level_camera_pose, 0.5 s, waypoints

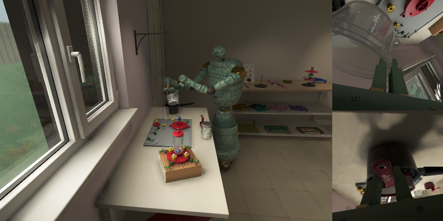R 18 616 1888, 9 81 -58, 99 0 16, 20. L 64 516 1694, -45 56 -69, 40 -57 -72, 6. Base. Camera 1525, -1 37 93, 100 4 0
R504654722509581442599500516020 L516629674455556431540443428006 B500500500

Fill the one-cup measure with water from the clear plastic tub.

R503654721513582444597502524000 L518630665453564439541454421006
